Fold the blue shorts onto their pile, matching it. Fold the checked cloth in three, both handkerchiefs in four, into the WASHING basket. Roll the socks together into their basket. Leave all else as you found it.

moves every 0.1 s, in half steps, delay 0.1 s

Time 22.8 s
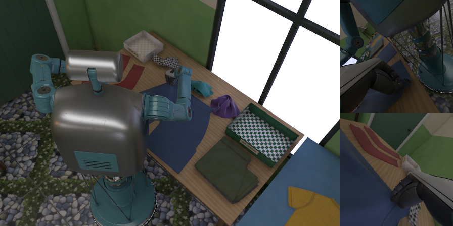C555 R509867572497600504442495581000t516543622i520557625m505558624e521823481 L423858523500600500424500565000t517456623i522443625m504448623e343781526

R512480488503500501500 L525462478498504501500
R512482488 L526462475500504500500e518474511
R514482487501500502500 L528462474500504500500e521474512
R516480486501500502500 L529460471500504500500e520476510
R515482484 L530460471500504500500e525478511
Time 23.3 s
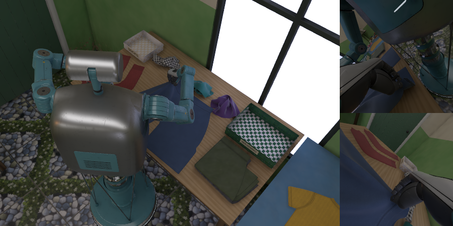C555 R513862568496600505442493581000t516543622i520557625m505558624e525823477 L430848516500600500426500567000t517456623i522443625m504448623e348775529

R515482484503500501500 L532460470500504500500e525476511
R516486486 L531464468499504498500e527480510
R516488486 L529466471499504498500
R512490488501500502500 L525472478
R509492491 L518478483500502500500
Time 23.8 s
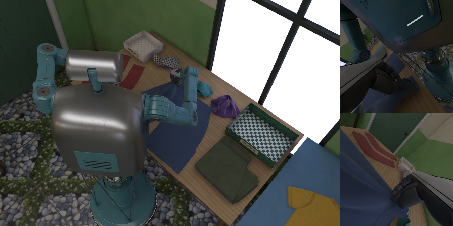C555 R516858565496600507442492581000t516543622i520557625m505558624e528823474 L437839509500600500428500570000t517456623i522443625m504448623e353770531

L508490490
R502498499 L503496497
L500500500
hold
hold
